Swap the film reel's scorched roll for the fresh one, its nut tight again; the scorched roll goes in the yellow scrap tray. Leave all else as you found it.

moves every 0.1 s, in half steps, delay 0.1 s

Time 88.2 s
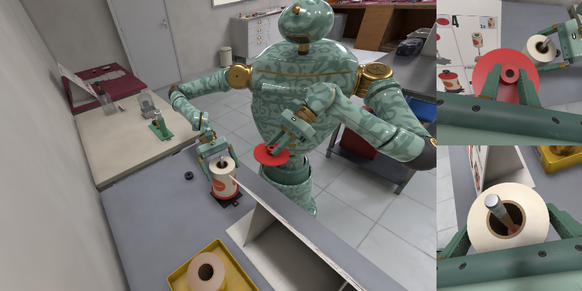C538 R492639382535569437413500451110e441600482 L530608375428564475467500595027e626603354

R474432532504494505500
R448444543514488514500
R426462552522482521500
R413492557528474527500
R409524559533470532500 L496498502
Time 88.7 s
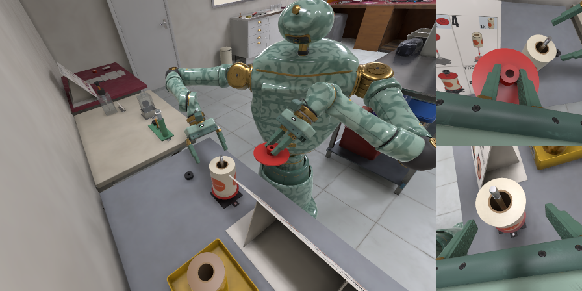C538 R480624392532578447417496444110e441581491 L530608375428564475467500595027e626603354

R418560553533470532500 L477496507500506500500
R431586543532472530500 L456494514500516500500
R438598538532474530500 L430490520500526500500
R444600538530474531500 L411486526501532502500
R450594536527476528500 L400484530501534502500e420506520
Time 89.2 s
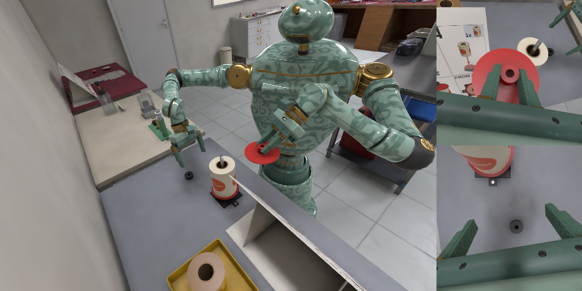C538 R461638404519595476435494424110e440586488 L523607377426565481475500597027e619603355

R456580529523480525500 L396484532499536503500e416504526
R469554519518486518500 L401486532499536503500e419500529
R483532511511492511500 L410494528501532502500e427500532
R492516507504496505500 L441514520501520502500
L472528511499510503500
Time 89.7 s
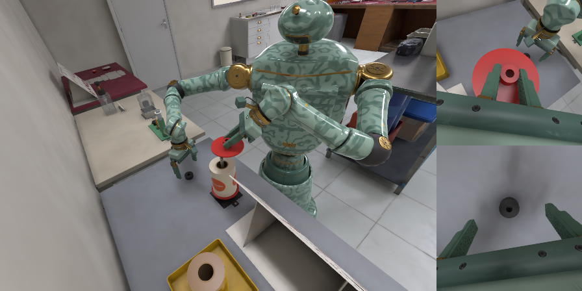C538 R450659411501600499451500413110e440596484 L495604385424565506508500600027e596603362

R501498502501500502500 L491520504
R502498499
hold
hold
L503508501
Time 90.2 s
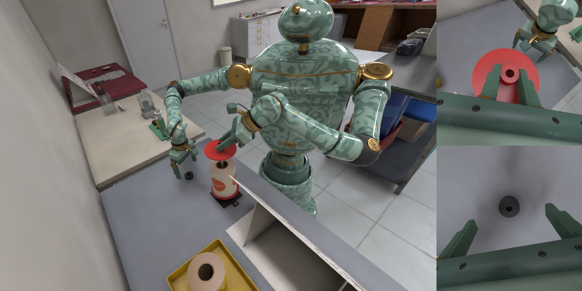C538 R449660412500600500452500412110e441597483 L489608387424564511515500599027e594606364

L503518501
L500520500
L500516500
hold
hold
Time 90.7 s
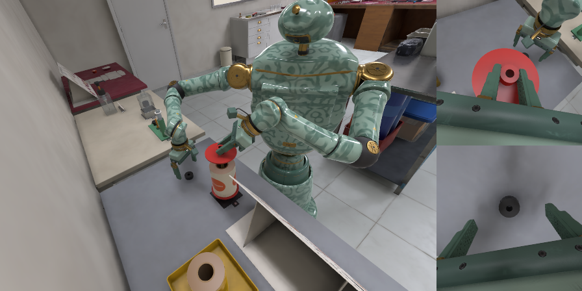C538 R449660412500600500452500412110e441597483 L489612387424564511515500599027e595608365

hold
L501520502
L501542502
L502548499
L502546499
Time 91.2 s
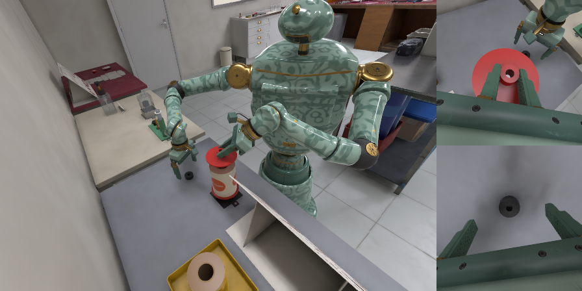C538 R449660412500600500452500412110e441597483 L489617387424564512515500599027e596611365

L503540501
L503530501
L501516502
hold
hold
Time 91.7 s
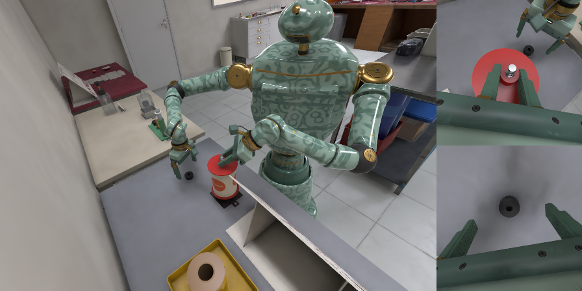C538 R449660412500600500452500412110e441597484 L489626387424564512515500599027e598617367

R498518501500500500460
R498538501500500500460
R500546500500500500471
R500546500
R500536500
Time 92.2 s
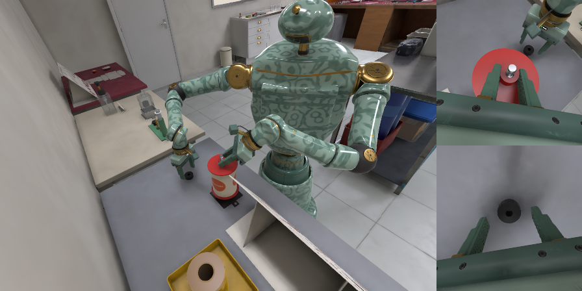C538 R449667412500600500452500412066e441600483 L489626387424564512515500599027e598617367

R500524500
R501514502
hold
hold
R500498500
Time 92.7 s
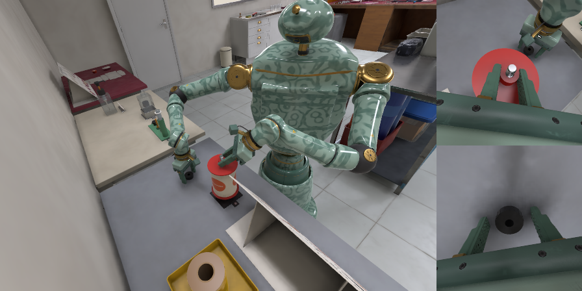C538 R449674412500600500452500412066e442603482 L489626387424564512515500599027e598617367

L500502500500500500529
hold
hold
hold
L501494502
L501476502
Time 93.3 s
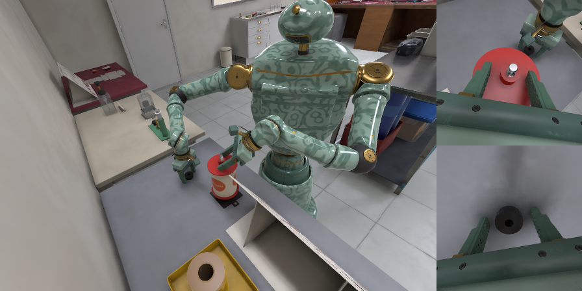C538 R449674412500600500452500412066e442603482 L489627387424564512515500599056e598618367

L502452499e490476491
L506434500e488462487
L516424498499500498500e495452483
L549440488497498497500
L583464481494494496500
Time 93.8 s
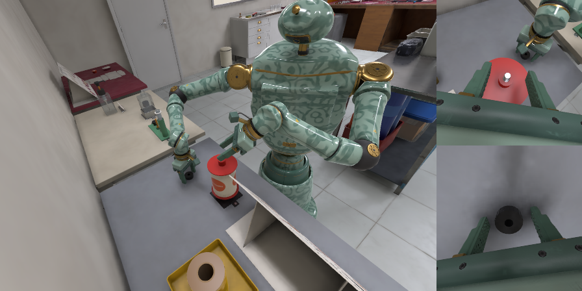C538 R449673412500600500452500412066e442602482 L490615387424564512515500599056e596609364

L605482476492492497500
L610494474491492495500
L613500475493492494500
L611500476493492494500e599492483
L605500476493492494500e593492490
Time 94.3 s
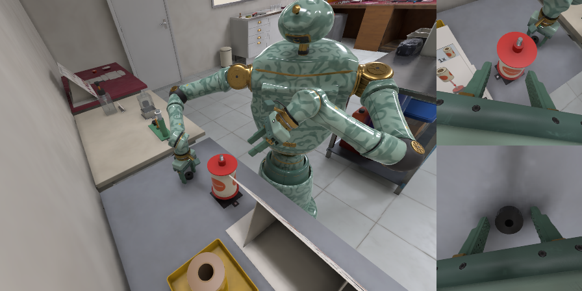C538 R449674412500600500452500412066e442602482 L515608380426567502509506599056e619605355

L591502480493494494500e585490496
L566502486496496495500e563490500
L542500491498498496500e538492504
L519500494
L506502498499500498500
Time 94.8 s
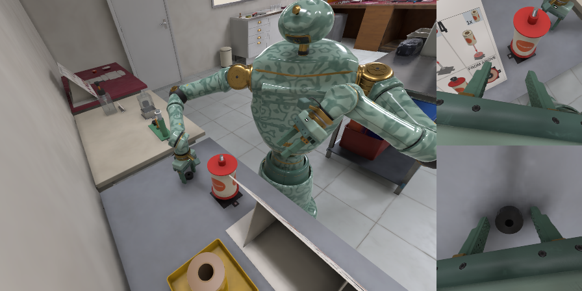C538 R449673412500600500452500412066e442603482 L539608375428569494503512599056e639603354

hold
hold
L501498502
Re496486495
Re493474492
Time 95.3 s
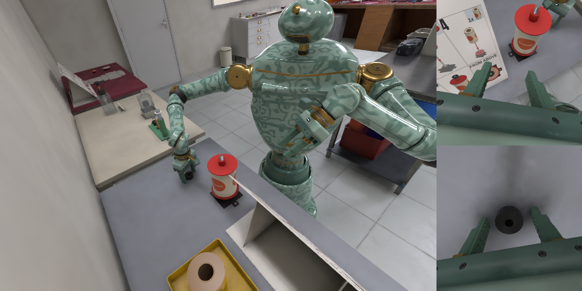C538 R449674412500600500452500412066e442603482 L540608374429570494503512599056e640603354

Re493472492
Re494476496
Re495478493
hold
Re496482495
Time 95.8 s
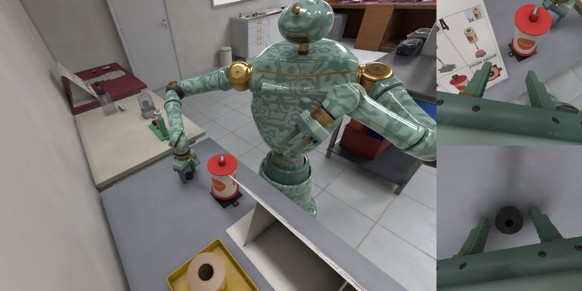C538 R449674412499600500452500412066e440596480 L540608374429570494503512599056e640603354

R503500501e495478493
Re497482493
R501500502e498482494
Re498484494
Re498486494
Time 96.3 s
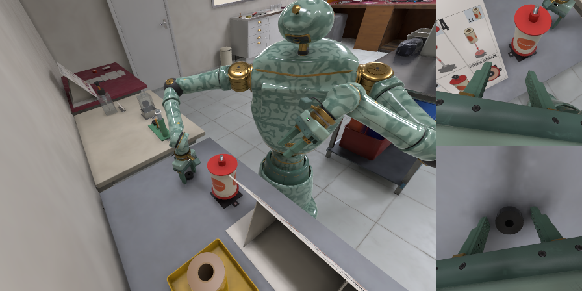C538 R449673412499600500452500412066e439591478 L540608375429570494503512599056e640603354

R502500499e497482493
R503500501499500498500e498482490
Re498478490
hold
R502498499e498480486
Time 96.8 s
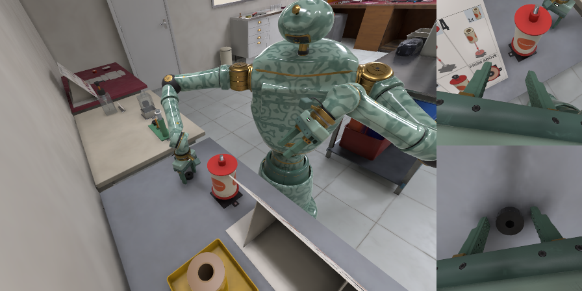C538 R449673412500600500452500412066e438586476 L540608374429570494503512599056e640603354

Re499476481
Re499474483
hold
R501500502
hold
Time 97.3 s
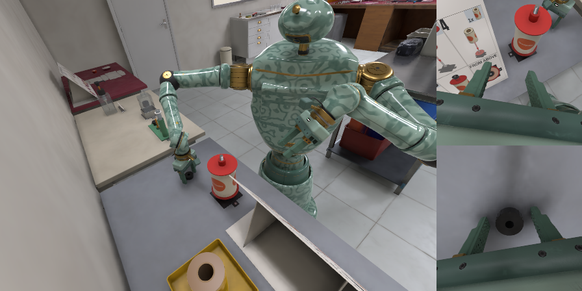C538 R449673412500600500452500412066e438581473 L540608374429570494503512599056e640603354

hold
hold
R501498502500500500460
R500498500500500500460
R500500500500500500460
R501500502500500500462
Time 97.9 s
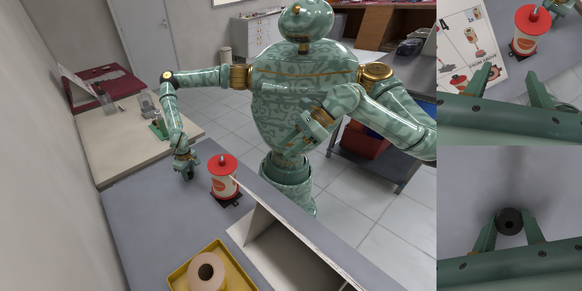C538 R449673412500600500452500412038e438581473 L540608374429570494503512599056e640603354

hold
hold
R500486500
R500464500
R504438498500492500500
R510418494500482500500e503500529
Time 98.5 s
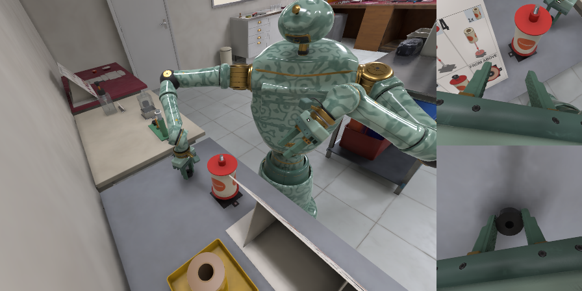C538 R449668412500600500453500412038e438581475 L540608374429570494503512599056e640603354

R519404488501464502500e503504518
R529398482503442501500e501496497
R538394476502430499500e498478479
R541392474502426499500e498464473
R543390474500424500500e503458464
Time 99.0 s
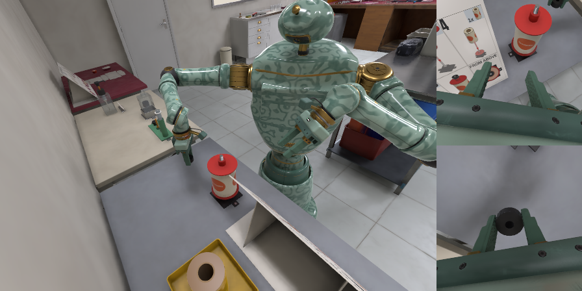C538 R455644408500600500492500400038e439579478 L540608374429570494503512599056e640603354

R541394474500426500500e506452461
R542396472502424499500
R546398470502422499500
R558416463500420500500
R574444453500416500500e525438429
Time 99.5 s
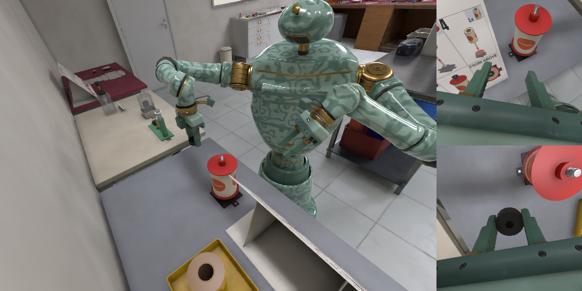C538 R468612399500600500566500425038e440565467 L540608374429570494503512599056e640603354

R584476446500420500500e529450419
R591506441500426500500e531470412
R575528452499442498500e525490425
R547544472499464498500e512508454
R521538489499484498500
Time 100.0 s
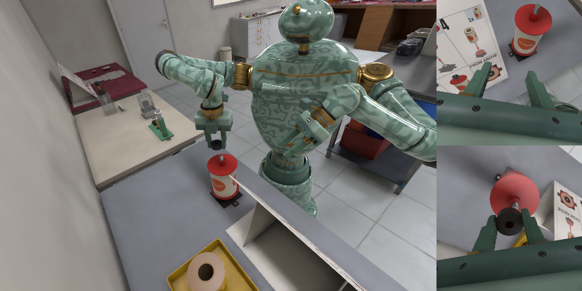C538 R489611385499600501598501482038e448554446 L540608374429570494503512599056e640603354

R506518498499496498500
hold
hold
hold
R501508502
R500516504
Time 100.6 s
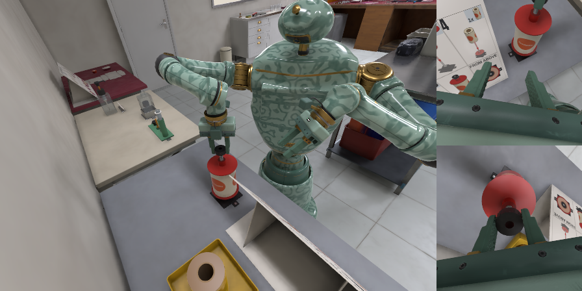C538 R491615384500600500599500486038e448556443 L540608374429570494503512599056e640603354

R500518504
R501514502
R500508500
hold
hold
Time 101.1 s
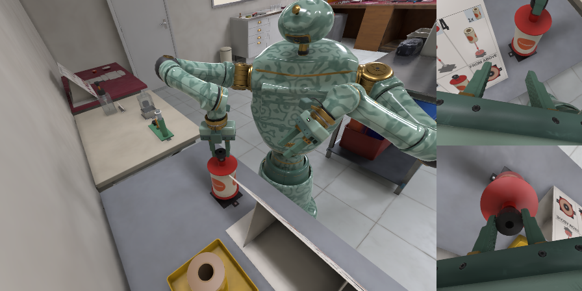C538 R491619385500600500599500486038e448558442 L540608374429570494503512599056e640603354

hold
R501508502
R501518502500508500500
R500514500500548500500
R500504500500592500500
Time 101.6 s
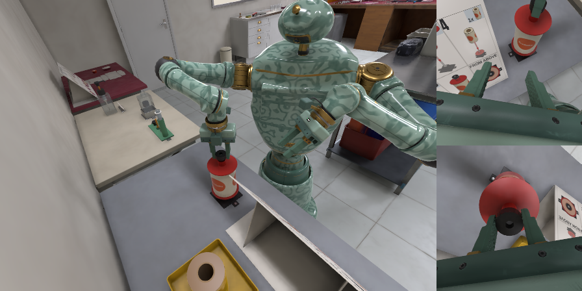C538 R491621385500600500599500483038e447559442 L540608374429570494503512599056e640603354

R500504500500612500500
R498504501500616500500
R498504501500616500500
R498504501501616502500
R498504501501618502500e499506498
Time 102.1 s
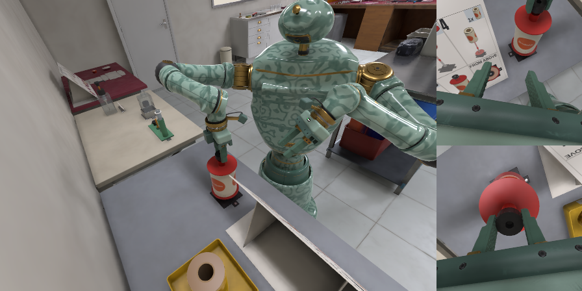C538 R491621384500600500528500404038e446562442 L540608374429570494503512599056e640603354

R499504503501616502500
R499504503501616502500
R499504503501616502500
R499504503502616499500
R499504503502618499500
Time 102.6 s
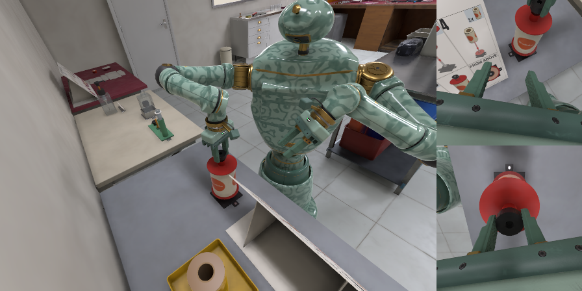C538 R491621384500600499435499424038e446565442 L540608374429570494503512599056e640603355

R499504503503616501500
R499504503503616501500
R499504503502616499500
R501504502500616500500e499508498
R501504502503616501500
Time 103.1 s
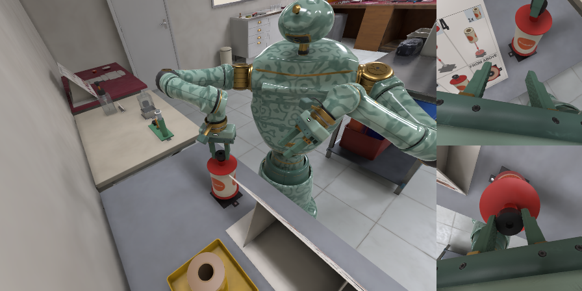C538 R491621384500600499407500536038e445569441 L540608374429570494503512599056e640603355

R501504502503616501500
R501504502502616499500
R499504503500616500500
R499504503500616500500
R500504500502616499500
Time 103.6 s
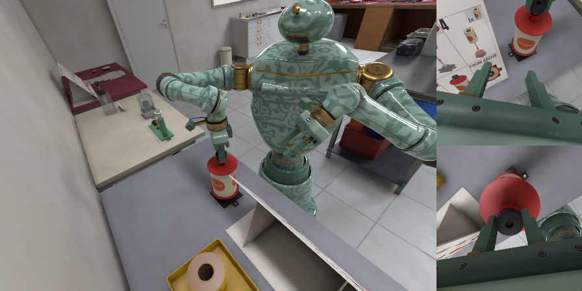C538 R491621384500600499491501600038e445573441 L540608375429570494503512599056e640603354

R500504500502616499500
R501504502500616500500
R501504502500616500500
R500504500500608500500
R500504500500568500500
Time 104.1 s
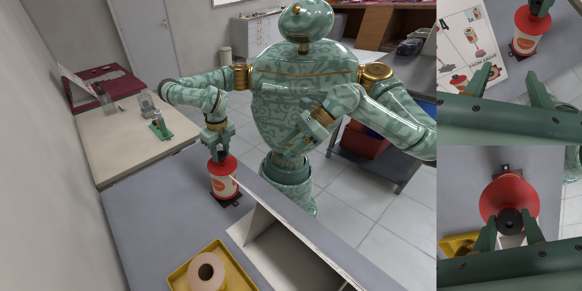C538 R491622385500600500585500553038e445578440 L540608375429570494503512599056e640603354

R500504500500524500500
hold
hold
R500504500500500500514
hold
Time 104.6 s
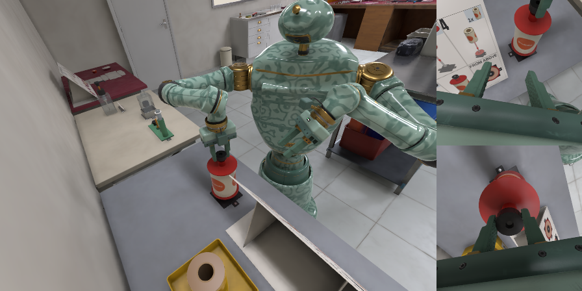C538 R491622384500600500594500535038e445580439 L540608375429570494503512599056e640603354

hold
hold
R501498502500492500500
R500498500500450500500
R500498500500406500500
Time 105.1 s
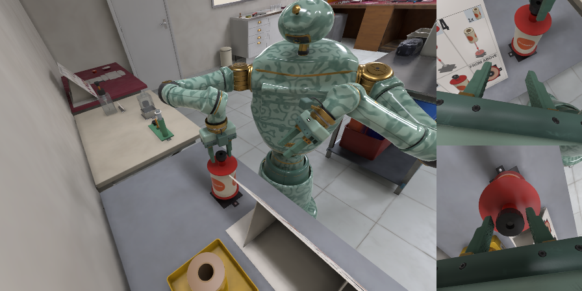C538 R491622384500600500590500543052e445580439 L540608374429570494503512599056e640603354

R501498502500388500500
R501498502500384500500
R501498502500384500500e502472504
R500498500500384500500
R500498500498384501500
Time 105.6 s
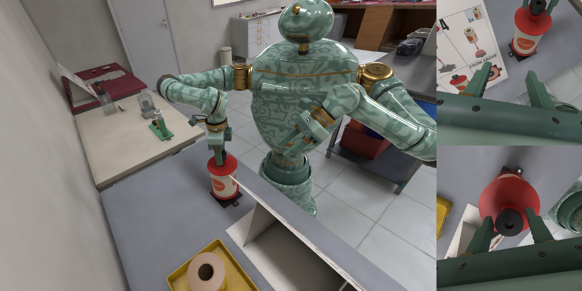C538 R491622384500600500505500600052e445574440 L540608374429570494503512599056e640603354

R503500501498384501500
R501500502500384500500
R501498502500386500500
R500498500500384500500
R501498502500384500500
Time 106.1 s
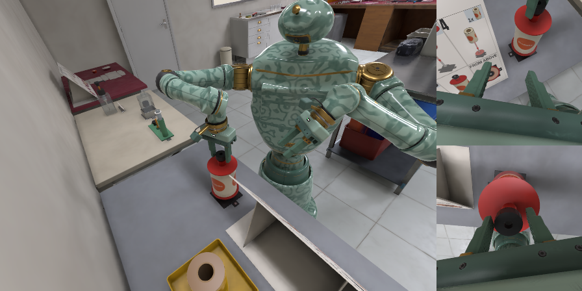C538 R491622384499600500412499548052e445570441 L540608374429570494503512599056e640603354

R503498501499386498500
R501500502500386500500
R500500500500384500500
R500498500500384500500
R501498502499384498500
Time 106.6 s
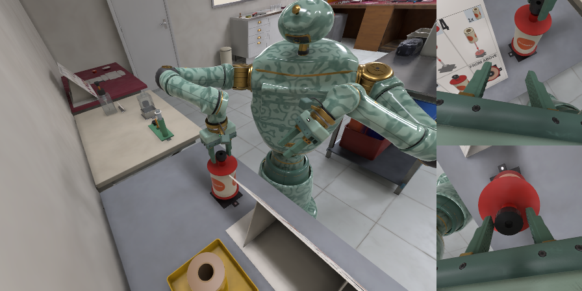C538 R491622384499600500413500451052e446566441 L540608374429570494503512599056e640603354

R501498502499384498500e502482504
R500500500500384500500
R500498500498384501500 L501500502
R500498500498384501500
R501500502500386500500
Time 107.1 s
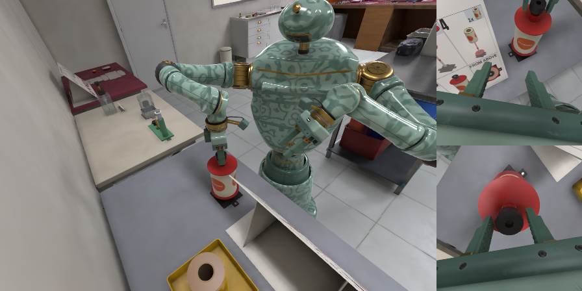C538 R491622384499600500518500402052e446562442 L540608374429570494503512599056e640603355

R501498502500386500500
R501498502500392500500
R501498502500434500500
R500500500500478500500
R500500500
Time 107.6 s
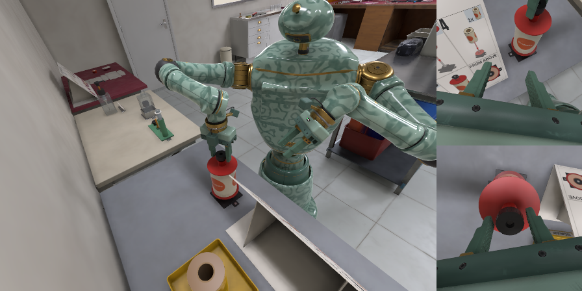C538 R491622384500600500585500447052e447560442 L540608374429570494503512599056e640603355

hold
R501498502500502500460
R501498502500500500460
R501500502500500500460
R500500500500500500490
